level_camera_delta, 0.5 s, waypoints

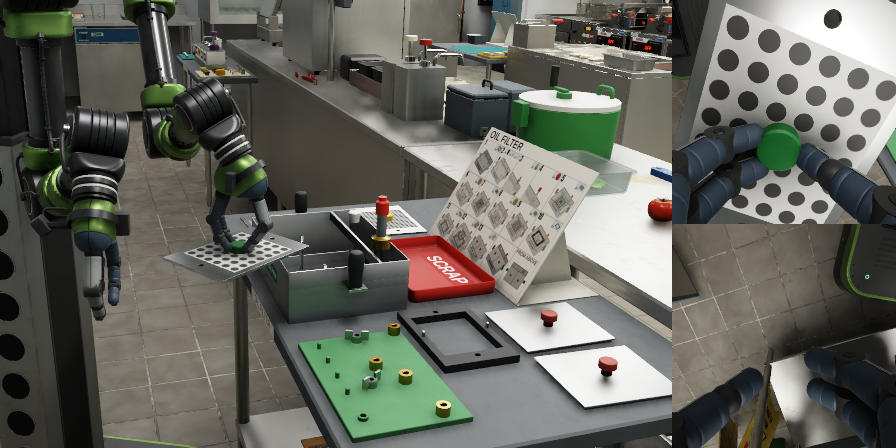R -320 470 982, 0 100 0, -10 0 99, 28, tips 0 -23 145, 12 22 147, -12 22 147. L -153 463 1206, -4 100 2, 93 5 -36, 18, tips 0 16 145, 12 -21 146, -12 -16 146. Base. Camera 650, 1 33 94, 100 -2 0

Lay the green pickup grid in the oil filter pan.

R501499502500500500499t500500500i500500500m500500500 L502498503500500500485t500486494i500514495m500512496 B509528641
